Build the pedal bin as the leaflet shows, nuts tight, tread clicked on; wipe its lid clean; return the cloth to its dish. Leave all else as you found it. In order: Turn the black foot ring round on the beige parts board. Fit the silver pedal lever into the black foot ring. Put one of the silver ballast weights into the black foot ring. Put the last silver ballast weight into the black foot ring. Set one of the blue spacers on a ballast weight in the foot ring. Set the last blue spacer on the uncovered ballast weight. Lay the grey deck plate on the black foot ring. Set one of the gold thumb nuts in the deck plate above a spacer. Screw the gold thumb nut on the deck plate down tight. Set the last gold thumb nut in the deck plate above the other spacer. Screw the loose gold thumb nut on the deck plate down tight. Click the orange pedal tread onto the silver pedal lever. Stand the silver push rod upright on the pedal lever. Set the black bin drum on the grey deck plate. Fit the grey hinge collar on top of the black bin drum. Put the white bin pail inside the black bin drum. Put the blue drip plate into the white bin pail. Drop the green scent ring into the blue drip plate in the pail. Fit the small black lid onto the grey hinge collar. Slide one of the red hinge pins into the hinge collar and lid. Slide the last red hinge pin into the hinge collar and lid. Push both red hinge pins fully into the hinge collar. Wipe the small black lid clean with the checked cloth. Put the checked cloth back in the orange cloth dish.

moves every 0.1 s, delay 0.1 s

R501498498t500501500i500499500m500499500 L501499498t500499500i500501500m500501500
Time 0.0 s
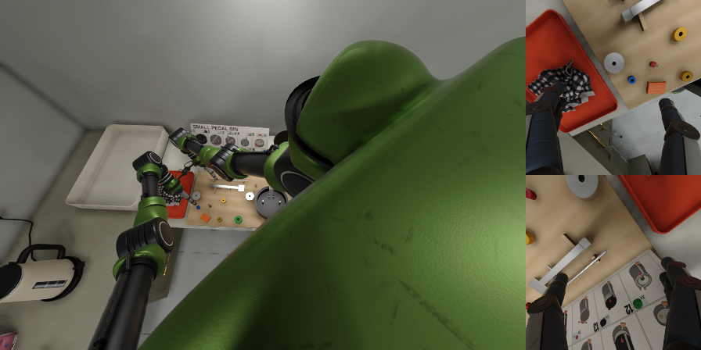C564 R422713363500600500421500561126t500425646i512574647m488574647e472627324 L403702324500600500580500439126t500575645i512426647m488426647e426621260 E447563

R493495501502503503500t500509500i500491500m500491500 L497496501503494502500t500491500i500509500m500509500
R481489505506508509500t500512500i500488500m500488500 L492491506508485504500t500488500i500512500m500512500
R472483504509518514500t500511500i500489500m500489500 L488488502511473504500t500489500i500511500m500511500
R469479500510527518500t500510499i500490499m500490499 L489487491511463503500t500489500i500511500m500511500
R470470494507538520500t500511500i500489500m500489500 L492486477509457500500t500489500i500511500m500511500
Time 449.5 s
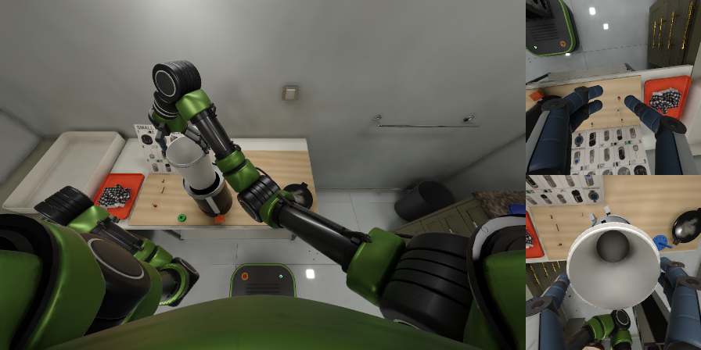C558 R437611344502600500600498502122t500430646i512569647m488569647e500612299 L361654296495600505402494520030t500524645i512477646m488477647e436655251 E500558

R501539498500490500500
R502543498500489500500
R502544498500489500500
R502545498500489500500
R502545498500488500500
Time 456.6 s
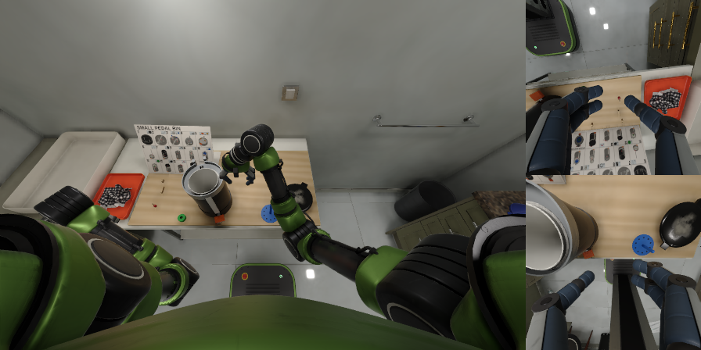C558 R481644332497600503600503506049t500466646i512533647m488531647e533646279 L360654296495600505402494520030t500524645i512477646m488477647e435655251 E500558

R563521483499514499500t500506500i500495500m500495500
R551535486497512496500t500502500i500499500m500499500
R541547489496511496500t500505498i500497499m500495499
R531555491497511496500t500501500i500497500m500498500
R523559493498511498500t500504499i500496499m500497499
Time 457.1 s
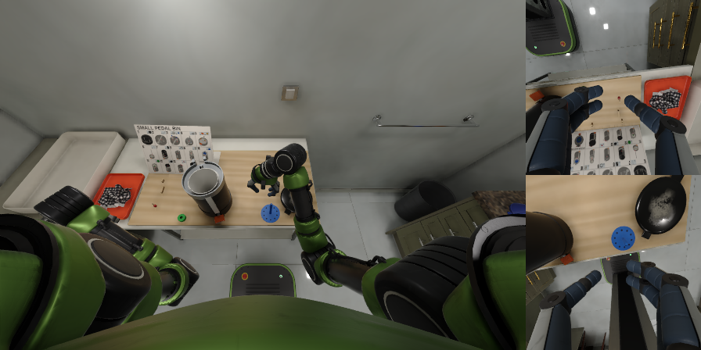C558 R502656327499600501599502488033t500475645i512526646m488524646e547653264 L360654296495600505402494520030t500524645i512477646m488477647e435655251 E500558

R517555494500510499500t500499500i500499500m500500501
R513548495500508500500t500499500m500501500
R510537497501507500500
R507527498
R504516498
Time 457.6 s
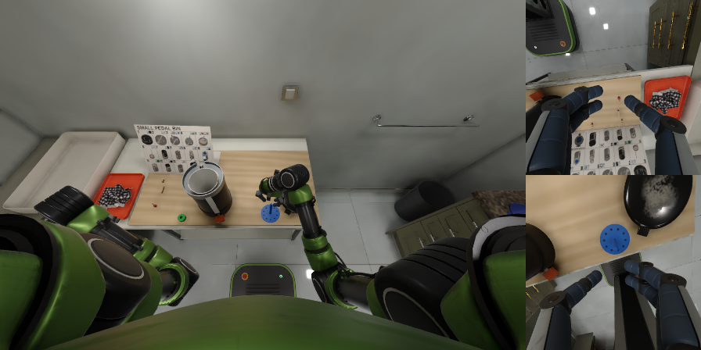C558 R508675325500600500597500476032t500475645i512524646m488524646e554656249 L360654296495600505402494520030t500524645i512477646m488477647e435655251 E500558

hold
R501503499500501500500
hold
R501500499
R501499499
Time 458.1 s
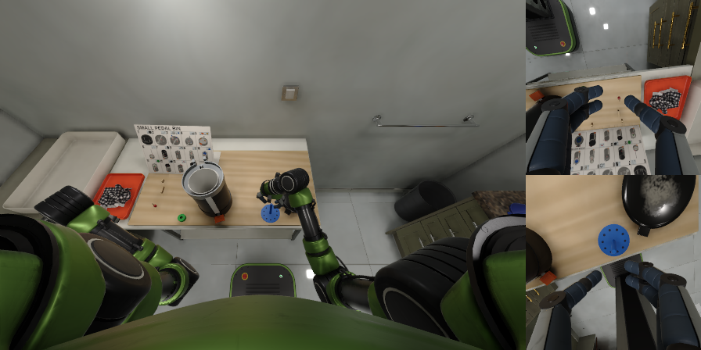C558 R509678325500600500597500474032t500475645i512524646m488524646e555656246 L360654296495600505402494520030t500524645i512477646m488477647e435655251 E500558

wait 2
R502504502
R503510506
R504519510
R504525512
R504528510
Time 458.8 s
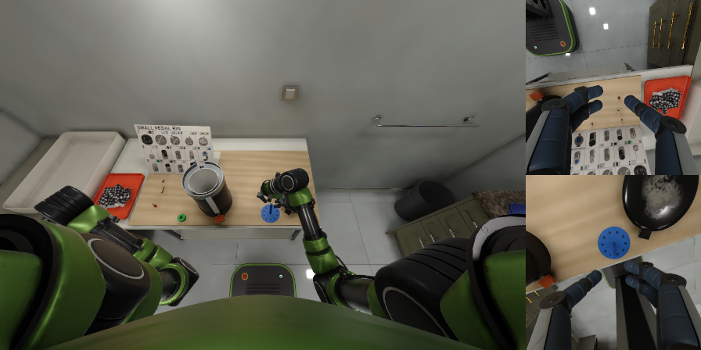C558 R509682327500600500597500474032t500475645i512524646m488524646e555656247 L360654296495600505402494520030t500524645i512477646m488477647e435655251 E500558

R503528506
R502525502
R502521500
R501513499
R501507499
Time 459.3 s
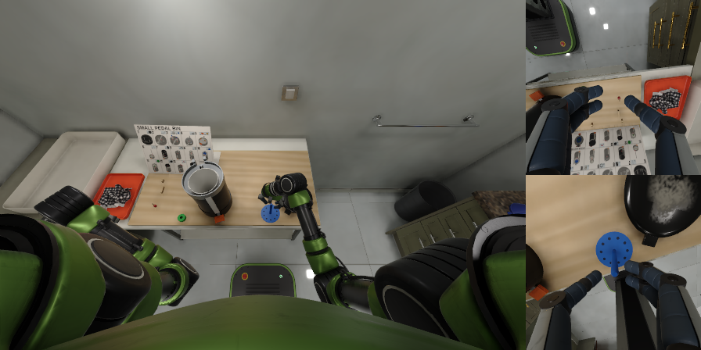C558 R510692330500600500597500474032t500475645i512524646m488524646e555656246 L360654296495600505402494520030t500524645i512477646m488477647e435655251 E500558

hold
hold
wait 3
Rt500504500i500496500m500496500
hold
Rt500504500i500496500m500496500
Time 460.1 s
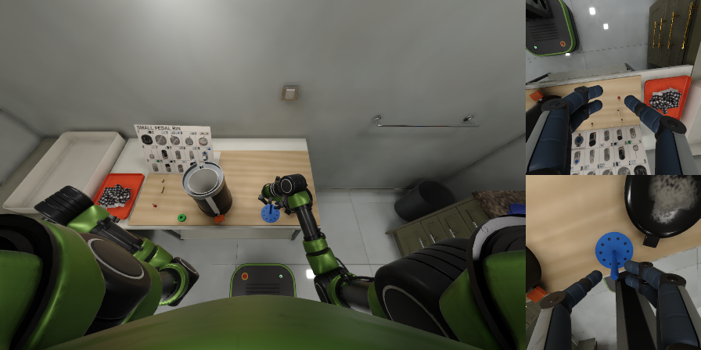C558 R510693330500600500597500474029t500477645i512522646m488523646e555656245 L360654296495600505402494520030t500524645i512477646m488477647e435655251 E500558

Rt500504500i500496500m500496500
Rt500504500i500496500m500496500
Rt500504500i500496500m500496500
Rt500504500i500496500m500496500
Rt500504500i500496500m500496500
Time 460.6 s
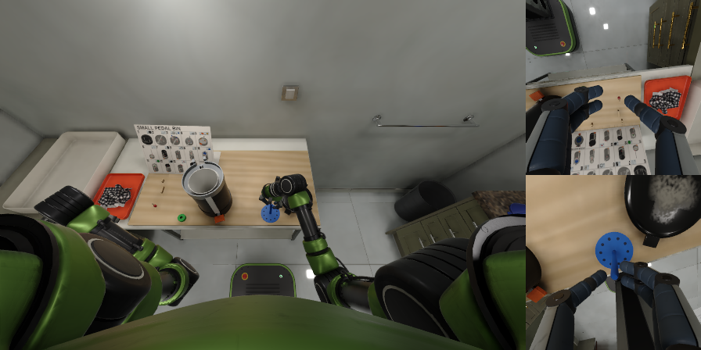C558 R510693330500600500597500474017t500483645i512517646m488517646e555656245 L360654296495600505402494520030t500524645i512477646m488477647e435655251 E500558

Rt500504500i500496500m500496500
Rt500504500i500496500m500496500
Rt500504500i500496500m500496500
Rt500504500i500496500m500496500
Rt500504500i500495500m500496500
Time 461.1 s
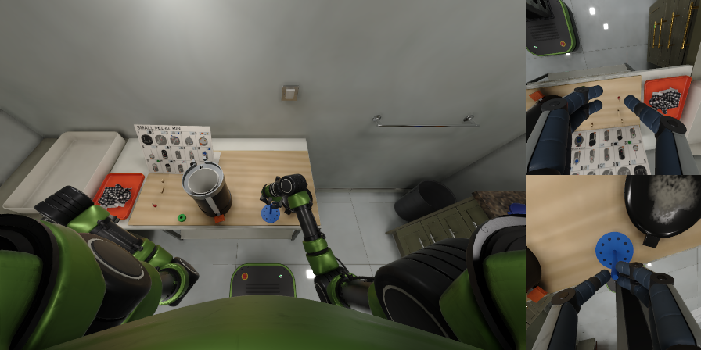C558 R510693330500600500597500474006t500488645i512511646m488512646e555656245 L360654296495600505402494520030t500524645i512477646m488477647e435655251 E500558

Rt500504500m500495500
Rt500499500i500495500m500501500
Rt500502499i500499499m500499499
Rt500505497i500497498m500496498
Rt500507497i500497498
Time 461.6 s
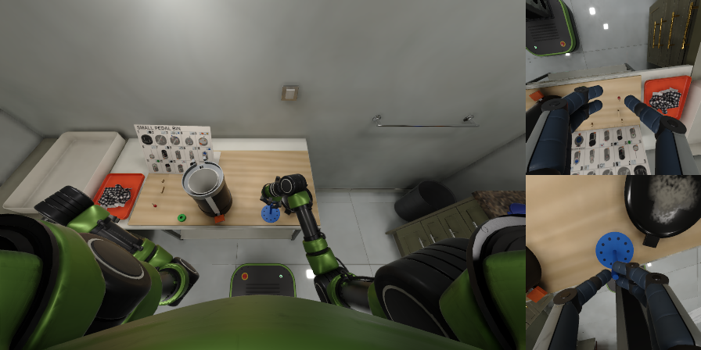C558 R510693330500600500597500474003t500489646i512508647m488510647e555656246 L360654296495600505402494520030t500524645i512477646m488477647e435655251 E500558

Rt500504499
Rt500504499
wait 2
R501493499
R501485499
R500474500t500505498
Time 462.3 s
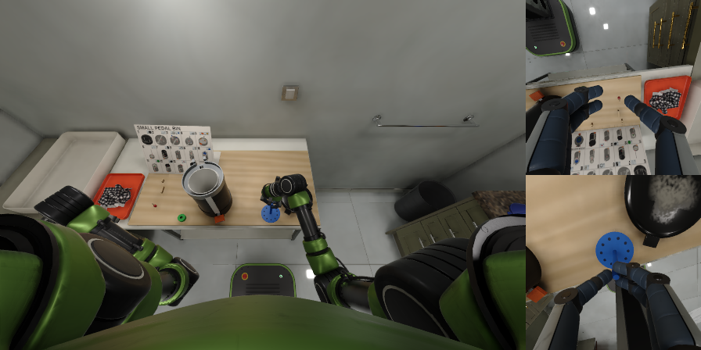C558 R510693330500600500597500474001t500491645i512508646m488510646e555656245 L360654296495600505402494520030t500524645i512477646m488477647e435655251 E500558

R499464500500499500500
R497453500500498500500
R496443499500496500500
R494432500500494500500
R493423500500494500500t500505498i500496499m500495499
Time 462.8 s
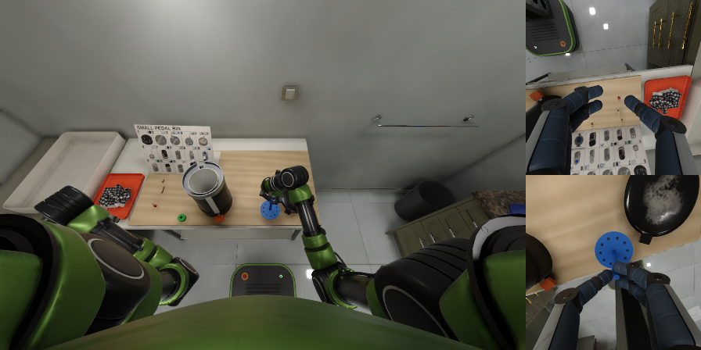C558 R509679330500600500597500476001t500491645i512508646m488510646e554656250 L360654296495600505402494520030t500524645i512477646m488477647e435655251 E500558

R492416500502495503500i500496498m500495498
R493412499505497506500
R493411499509499511500t500506498
R493413499511500515500
R490421499510499517500
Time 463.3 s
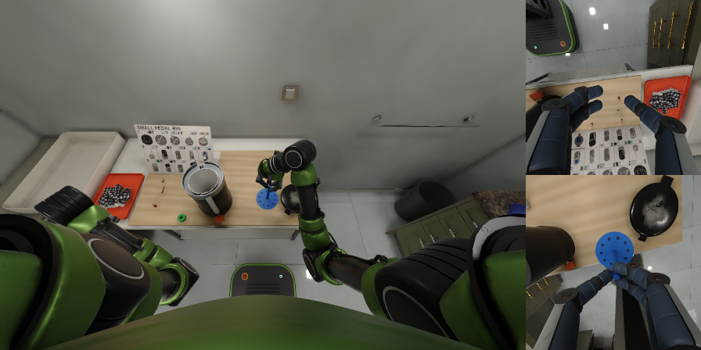C558 R506647330494600505598507482000t500491645i512508646m488509646e548653266 L360655296495600505402494520030t500524645i512477646m488477647e435655251 E500558

R484431500508498516500
R473444503505496512500
R461456506502495507500
R447470509500493501500
R435481512498492496500
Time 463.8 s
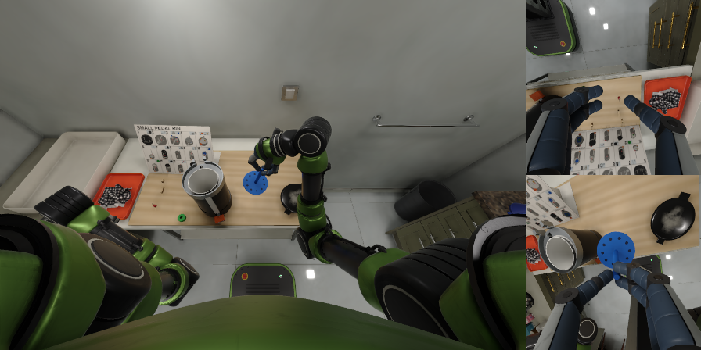C558 R497621332476596515596526486000t500492645i512508646m488509646e542647282 L360654296494600505402493520030t500524645i512477646m488477647e435655251 E500558

R424490513497490492500
R417495514496489490500
R413498514495488487500
R413500515495487486500
R419503513495487485500
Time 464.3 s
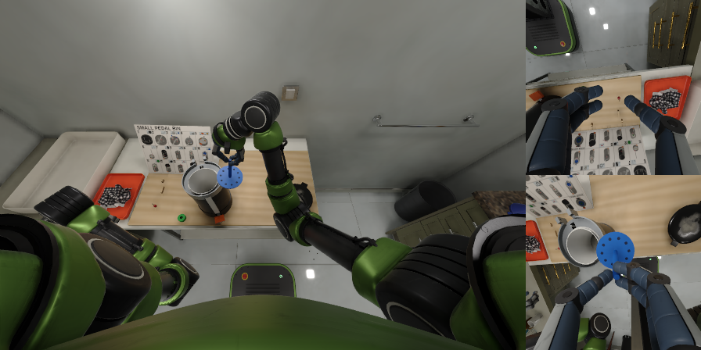C558 R469616337484598507599516498000t500492645i512508646m488509646e523635293 L360654296494600505402494520030t500524645i512477646m488477647e435655251 E500558

R428507512495488487500
R442513509497491491500
R455517507499493496500
R469518505
R480516503501497500500
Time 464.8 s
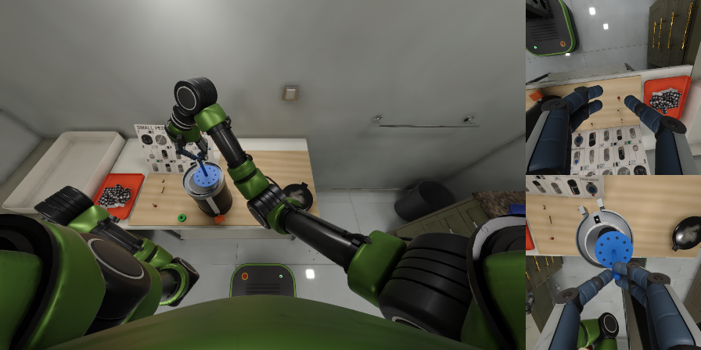C558 R442619342500600499599500512000t500492645i512508646m488509646e505620297 L361655296495600505402494520030t500524645i512477646m488477647e436655251 E500558

R489511501
hold
hold
hold
hold
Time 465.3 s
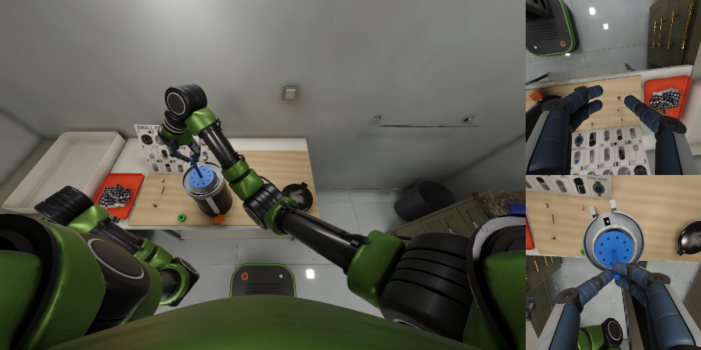C558 R436624343501600500599499515000t500492645i512508646m488509646e503618296 L361654296495600505402494520030t500524645i512477646m488477647e436655251 E500558

R502499499
hold
hold
hold
R501506499499500500500
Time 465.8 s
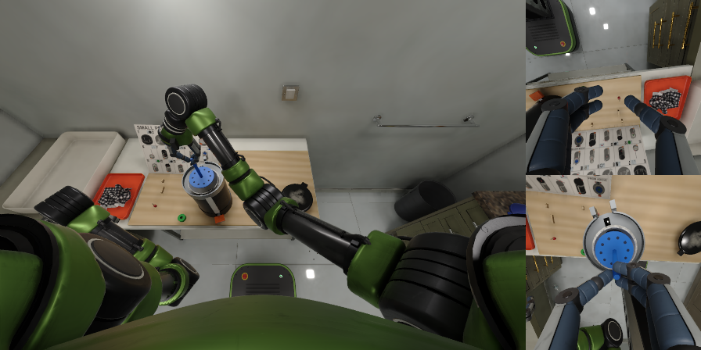C558 R436624343500600500599500515000t500492645i512508646m488509646e503619296 L361654296495600505402494520030t500524645i512477646m488477647e435655251 E500558

R501514498498500499500
R502526498
R502535498
R502541499
R501544499
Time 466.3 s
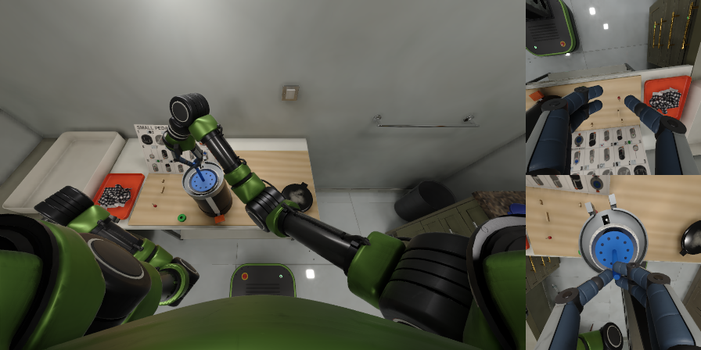C558 R436632343501600498599499515000t500492645i512508646m488509646e505621295 L361654296495600505402494520030t500524645i512477646m488477647e436655251 E500558

R501546499
R501546498
R501545498
R501543498
R501541499
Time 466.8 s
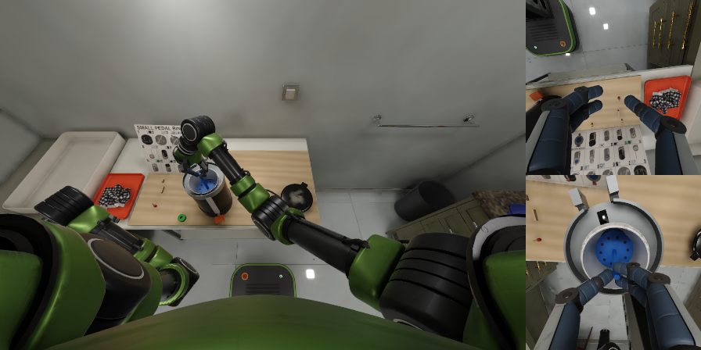C558 R436650343502600498599499515000t500492645i512508646m488509646e509628291 L361654296495600505402494520030t500524645i512477646m488477647e435655251 E500558

R501539499
R501538499
R502536498
R502532498
R502526498
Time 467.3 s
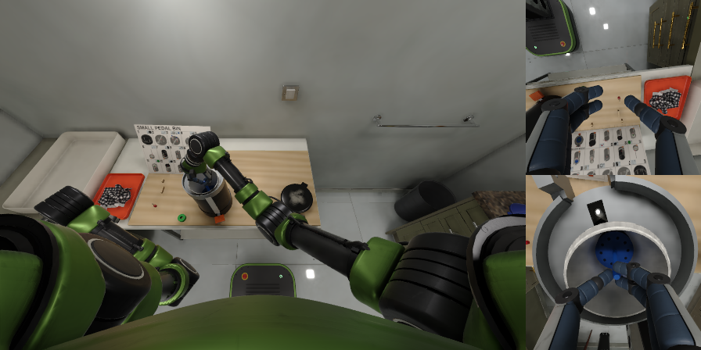C558 R436665343502600498599499515000t500492645i512508646m488509646e512632288 L361654296495600505402494520030t500524645i512477646m488477647e435655251 E500558

R501517499
hold
hold
hold
hold
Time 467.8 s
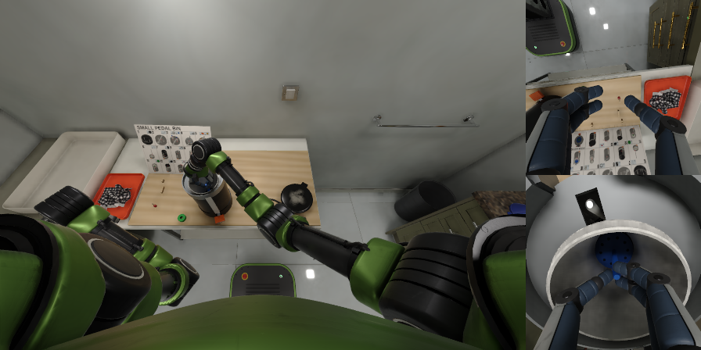C558 R436671343501600498599499515000t500492645i512508646m488509646e513633287 L361654296495600505402494520030t500524645i512477646m488477647e435655251 E500558

hold
R501501499
R501504499
R502506499
R502507499501500500500
R502507499
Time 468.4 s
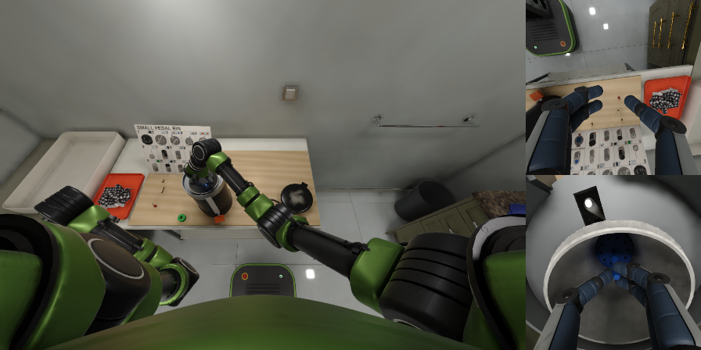C558 R436672343501600498599499515000t500492645i512508646m488509646e513633287 L361654296495600505402494520030t500524645i512477646m488477647e435655251 E500558

R501507499
R501505498
R501499499
hold
hold
